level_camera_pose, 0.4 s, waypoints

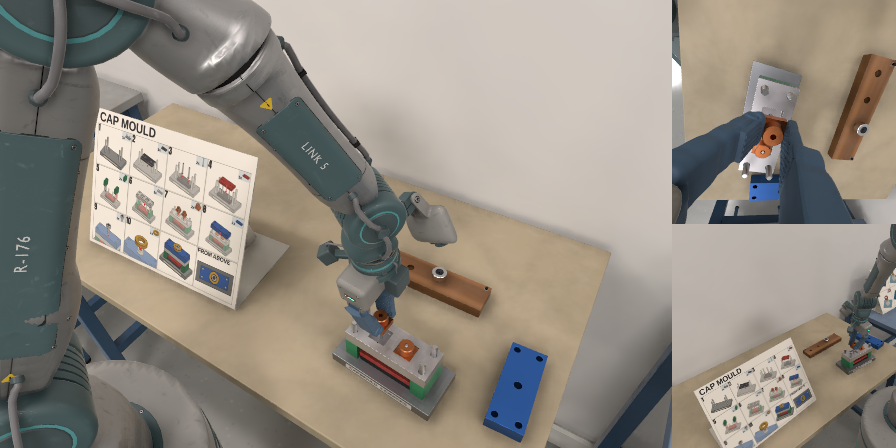R 38 626 456, 10 99 12, 62 -16 77, 23. Base. Camera 758, -4 69 72, 100 6 0
R509656364510599512562484577023 B500500500

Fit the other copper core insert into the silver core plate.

R509658364510599512561485577000
